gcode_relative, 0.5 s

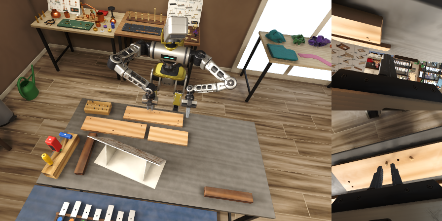R 391 -67 822, 1 0 -100, -7 100 0, 21. L 397 221 826, 86 6 -50, -7 100 0, 0. Base. Camera 1261 138 1921, -62 -6 -78, -19 98 8

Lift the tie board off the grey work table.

T1 G91 G1 X0.2 Y-0.2 Z22.2
